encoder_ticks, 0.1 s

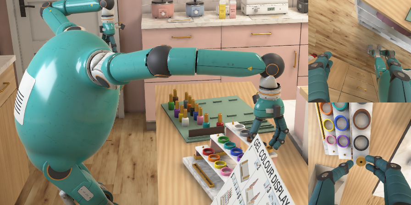R joints 59 111 -54 57 116 -86 -28, 359 -726 159, 0 0 -100, 100 -8 0, 28, tips 0 -23 145, 12 21 146, -12 22 146. L joints 121 125 -74 143 -60 96 -44, 265 350 218, 0 0 -100, 0 -100 0, 126, tips 0 75 145, 12 -74 147, -12 -74 147. Torso joints 414. Base. Camera -430 -1718 750, 38 86 -34, 91 -42 -4
2717,3311,1437,2698,3364,1068,1734,28,0,-23,145,12,21,146,-12,22,146,3426,3468,1202,3670,1364,3136,1549,126,0,75,145,12,-74,147,-12,-74,147,414,0,0,2048

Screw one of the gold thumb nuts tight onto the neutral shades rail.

2713,3306,1448,2695,3352,1062,1412,28,0,-23,145,12,21,145,-12,22,146,3426,3468,1202,3670,1364,3136,1548,126,0,75,145,12,-74,147,-12,-74,147,414,0,0,2048
